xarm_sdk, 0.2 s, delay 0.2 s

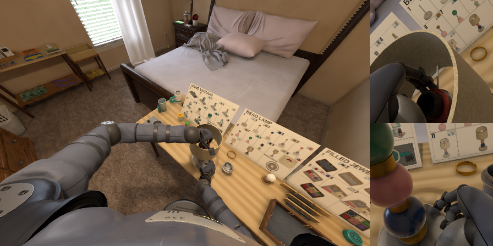R 440 -62 40, 57 40 -71, 58 -82 0, 35, tips 17 13 124, 16 81 125, 6 43 74, -10 41 65, -21 39 59. L 465 -43 238, 0 1 -100, -79 61 0, 49, tips 15 -16 124, 24 -79 125, 6 -80 125, -9 -41 57, -22 -41 52. Base. Camera 123 13 857, 60 10 -79, 16 -99 0
right.set_servo_cartesian([440.0, -62.1, 40.0, 179.8, -44.4, 35.3])
right.set_gripper_position(307)
right.move_thumb(17.1, 12.7, 123.9)
right.move_index(16.2, 81.2, 125.0)
right.move_middle(6.1, 43.4, 73.5)
right.move_ring(-9.6, 40.7, 64.7)
right.move_little(-21.3, 39.0, 58.8)
left.set_servo_cartesian([464.8, -42.9, 237.6, 179.9, 0.5, -127.8])
left.set_gripper_position(432)
left.move_thumb(15.0, -15.6, 124.4)
left.move_index(23.8, -78.8, 125.4)
left.move_middle(6.4, -80.0, 125.0)
left.move_ring(-9.5, -41.1, 56.9)
left.move_little(-21.5, -40.8, 51.7)
base.move(0.0, 0.0, 0.0)

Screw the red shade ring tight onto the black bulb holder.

right.set_servo_cartesian([439.3, -62.7, 35.9, 180.2, -44.0, 35.0])
right.set_gripper_position(334)
right.move_thumb(15.3, 10.4, 123.9)
right.move_index(15.2, 83.0, 125.2)
right.move_middle(6.1, 43.5, 73.2)
right.move_ring(-9.6, 40.5, 63.8)
right.move_little(-21.0, 39.0, 58.9)
left.set_servo_cartesian([465.2, -43.4, 236.9, 179.8, 0.0, -165.3])
left.set_gripper_position(301)
left.move_thumb(16.2, -33.0, 121.4)
left.move_index(23.0, -68.1, 124.0)
left.move_middle(6.4, -71.1, 123.5)
left.move_ring(-10.4, -42.9, 55.6)
left.move_little(-21.3, -40.9, 51.2)
